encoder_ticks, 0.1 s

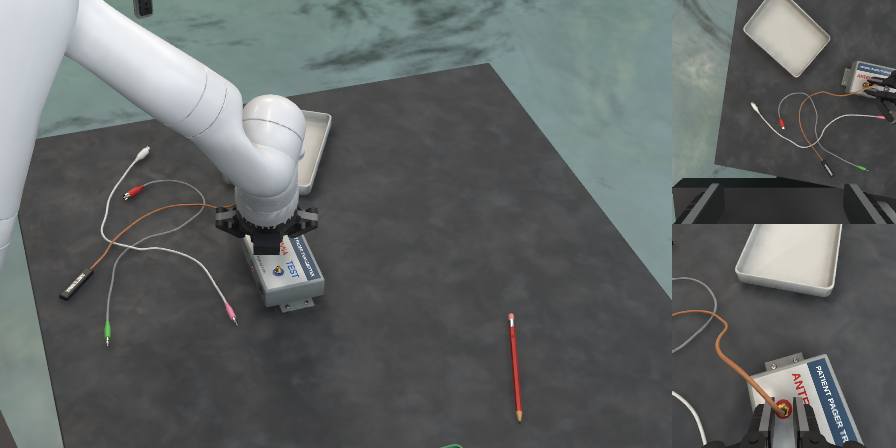R joints 19 27 23 110 -57 45 -76, 537 -175 910, 23 44 -87, 88 -47 -1, 15. L joints 32 27 -8 46 4 106 142, 458 39 1180, 0 0 -100, 0 -100 0, 85. Camera 37 -1129 1903, 40 63 -67, 86 -51 4
2267,2357,2311,3300,1397,2565,1187,15,2413,2360,1952,2575,2093,3259,3658,85

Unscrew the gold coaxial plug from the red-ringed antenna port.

2321,2324,2327,3359,1356,2465,1087,7,2413,2359,1952,2576,2094,3258,3658,85
